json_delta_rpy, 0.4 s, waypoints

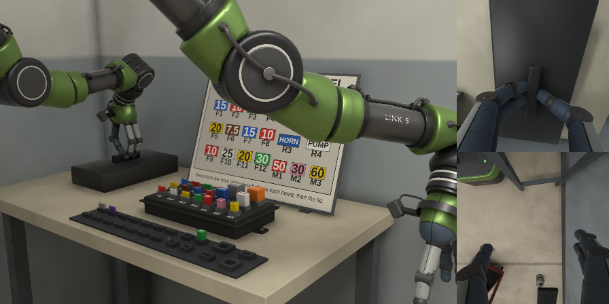R 492 -550 7, 0 0 -100, 100 0 0, 126, tips 0 -75 146, 12 74 147, -12 74 147. L 623 347 70, 0 -5 -100, -4 100 -5, 9, tips 0 13 142, 12 -14 145, -12 -14 145. Base. Camera -225 -773 376, 73 64 -22, 66 -75 -1

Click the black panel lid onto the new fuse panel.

{"right": {"position": {"x": 0.6, "y": -0.5, "z": -0.8}, "rotation": {"roll": 0.0, "pitch": -0.1, "yaw": 0.0}}, "left": {"position": {"x": -4.8, "y": -2.6, "z": 51.9}, "rotation": {"roll": 0.1, "pitch": 0.0, "yaw": 0.0}, "grip": 0.00, "thumb": {"thumb_x": 0.0, "thumb_y": -27.6, "thumb_z": -16.7}, "index": {"index_x": 0.0, "index_y": 24.9, "index_z": -12.0}, "middle": {"middle_x": 0.0, "middle_y": 24.9, "middle_z": -11.9}}, "base": {"forward": 0.4, "left": 0.2, "turn_left": 0.0}}
